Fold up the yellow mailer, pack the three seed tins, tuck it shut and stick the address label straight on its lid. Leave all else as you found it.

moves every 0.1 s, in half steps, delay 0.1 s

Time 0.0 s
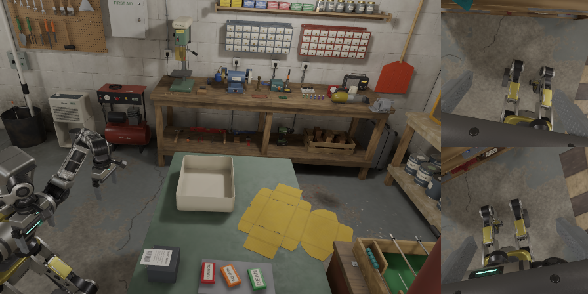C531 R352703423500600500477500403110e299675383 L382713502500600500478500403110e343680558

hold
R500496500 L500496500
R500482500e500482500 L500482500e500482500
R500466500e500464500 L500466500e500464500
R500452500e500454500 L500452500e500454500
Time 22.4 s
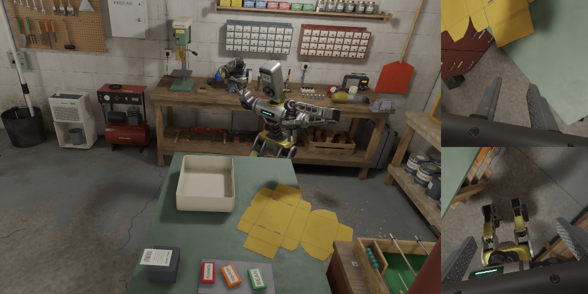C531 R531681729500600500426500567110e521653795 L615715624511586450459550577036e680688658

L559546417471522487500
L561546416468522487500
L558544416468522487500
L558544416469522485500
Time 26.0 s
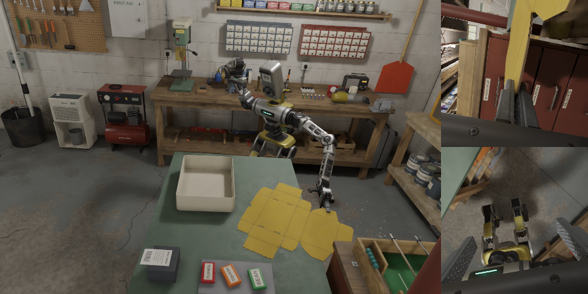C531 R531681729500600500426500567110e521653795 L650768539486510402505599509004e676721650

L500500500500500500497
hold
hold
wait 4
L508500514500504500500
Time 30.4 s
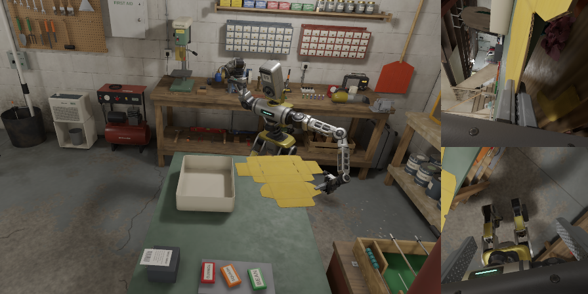C531 R531681729500600500426500567110e521653795 L644768589408510462510599501002e698718667

L464500521500516500500
L477500514500512500500
hold
hold
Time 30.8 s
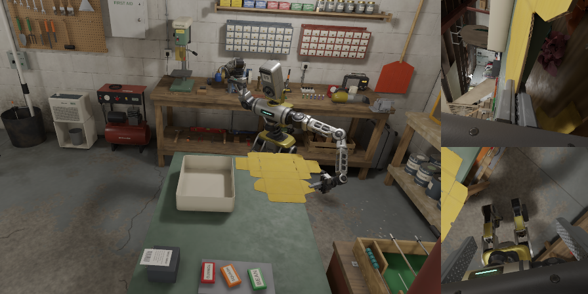C531 R531681729500600500426500567110e521653795 L638768592405510470510599500002e697719666

R499502499500500500460 L500500500500500500540
R490512484497498503460 L500500500500500500540
R478524469494496503460 L500500500500500500540
R465538450491494506460 L500500500500500500522
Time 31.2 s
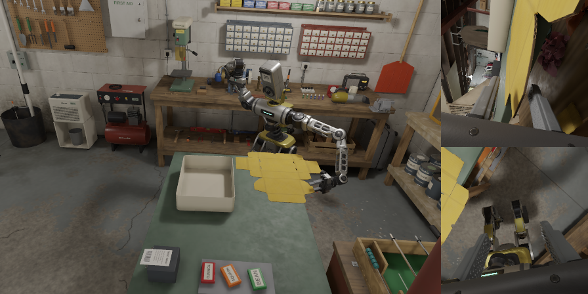C531 R529683726499600498425500566066e520654794 L638768592405510470510599500049e697719666

R457550436490494507460e482512473 L503500500
R452556427489494508477e482512467 L517498506
R450556426487492510500e481516466 L534496512
R447556426487492510500e479520464 L548492515
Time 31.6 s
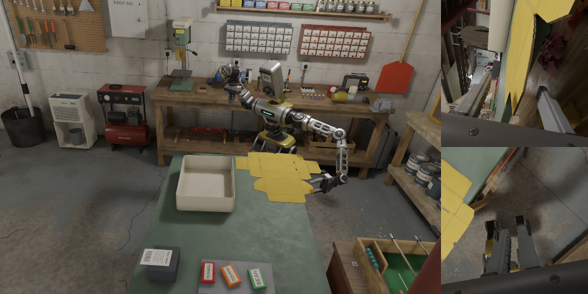C531 R521693714494599492422501563012e517656789 L641767593405509470510599500063e698718666

R447556426487492510500e481520463 L551486515500500497500
R449558424486492508500e479522461 L535458510500500492500
R449558424484492510500e481524460 L514428506499500487500
R447556426486492511500e484526457 L501410501499500484500e528458546
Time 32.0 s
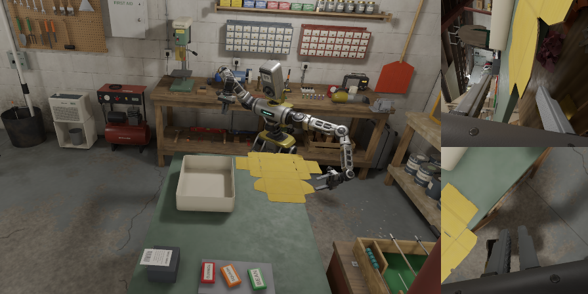C531 R510705698489598482418501558012e512660780 L649761596406513470514599500063e702715671

R450556426487494510500e485528456 L497406500500500483500e515444533
R452554427486494508500e485530456 L496408499502500484500e502430523
R454550433487492507500e486530460 L494412500500500486500e493426515
R463540447490494507500 L493430498500500489500e490440510
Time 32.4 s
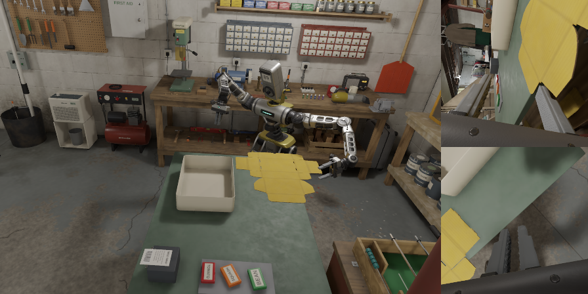C531 R498719681483594471415501552012e508668769 L649739596409526469527596500063e705699680

R472528460491496506500 L496450499499500493500e490458507
R486514477 L499474499
L500490500
L500498500500500500500
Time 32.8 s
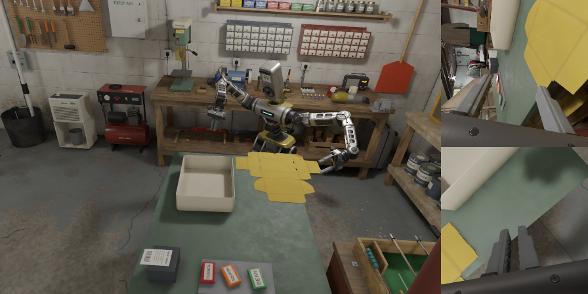C531 R494723675481593468414500551012e507671765 L648733595410529469531595500063e704694681

hold
hold
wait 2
L499498499496500501500
L496496496493500501500
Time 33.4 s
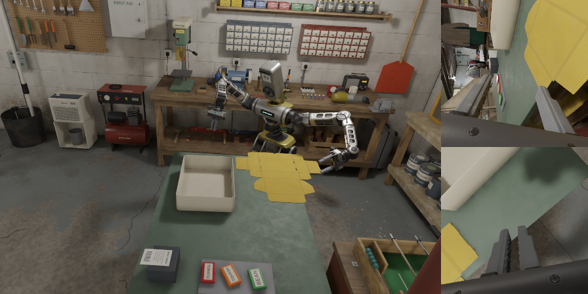C531 R494723675481593468414500551012e507671765 L648732595410529469531595500063e704694681

L493494493489500500500
L492490489486500500500
L490488487482500501500
L489486486479498501500
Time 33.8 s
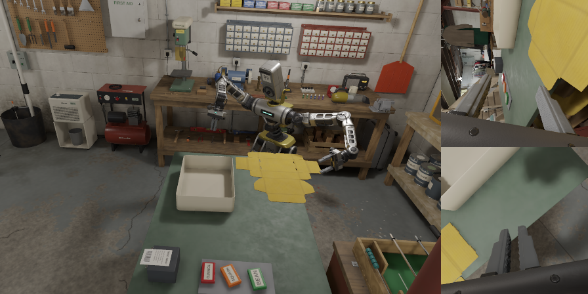C531 R494722675481593468414500551012e507671765 L647731594409526466530595491063e704695680

L486484483476498501500e500506497
L485482481472498502500e499506493
L483480480467496501500
L483476480466494499500
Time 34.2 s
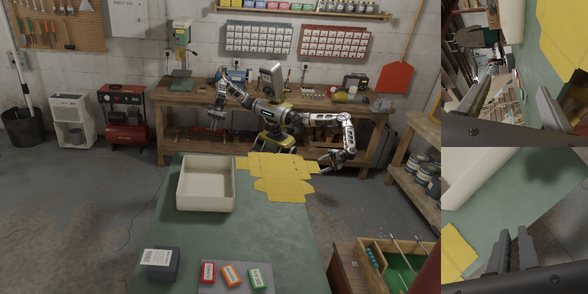C531 R494722675481593468414500551012e507670765 L643727590410517461529592473063e705697680

L483474477466494499500
L482472476465492498500
L482470476460490497500e500512494
L481470477459490495500e499512493
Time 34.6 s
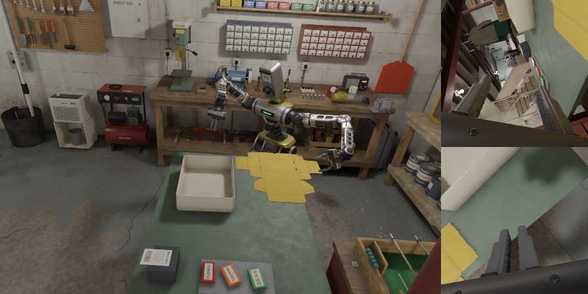C531 R494723675481593468414500551012e507670765 L640721585412507453532581452063e705701679

L479470476460488494500e499514493
L479466476459486492500
L479466476459484489500
L481466477459484487500
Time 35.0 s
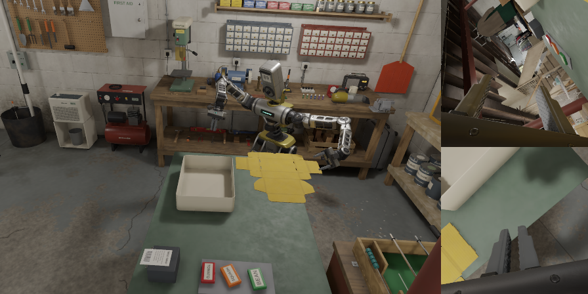C531 R494723675481593468414500551012e507670765 L636715581416497446540565435063e705703677

L479466478461482485500
L478468480462482484500e495514489
L475470483462482481500e493512487
L473472484464480477500
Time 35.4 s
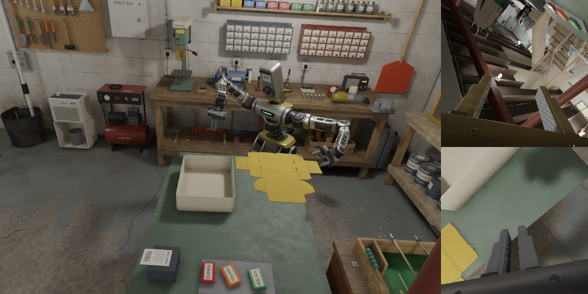C531 R494723675481593468414500551012e507670765 L630708575423487437556536425063e703708674

L473470487465480475500
L470472490468482473500
L468476492469484468500
L465482495471486464500
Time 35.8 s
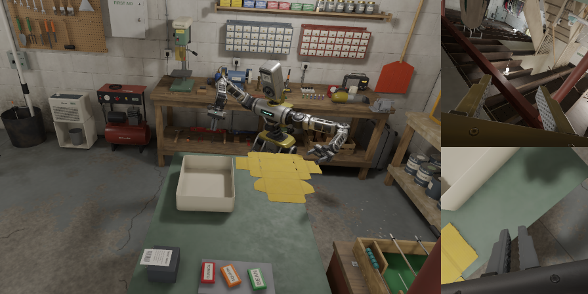C531 R494722675481593468414500551012e507670765 L625702573429484431568509428063e702711672

L463486497472488463500
L462490501475490460500
L459496501475492457500
L456504501477494453500e483508477
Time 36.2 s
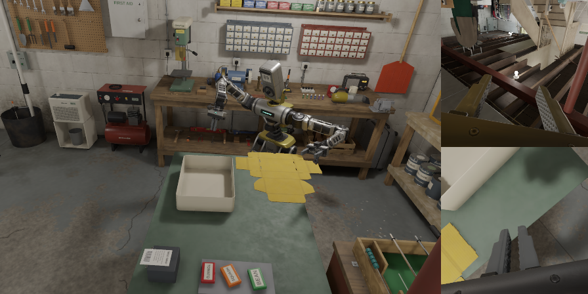C531 R494723675481593468414500551012e507670765 L616699573432489427572471437063e698713667

L455514502480498450500
L448520506480502442500
L448528506480504439500e474508473
Re500498500 L450534506481508440500e472500474
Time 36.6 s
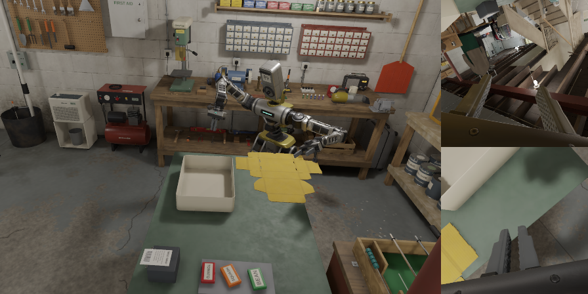C531 R494722675481593468414500551012e507671765 L607701573431501427558441444063e695716663

L450542509483512439500e469498474
L447548512481518432500e464496471
Re500500500 L447550515483522430500e464492471
L456552515483524433500e462488475
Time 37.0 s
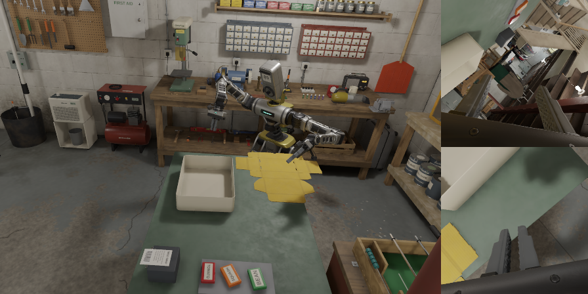C531 R494722675481593468414500551012e507670765 L595711576431526433515414452063e686715656

L462548518483528436500e464486477
L466546522485530436500e465488478
L471542522484532438500e464484480
L474538525485536439500e466482483
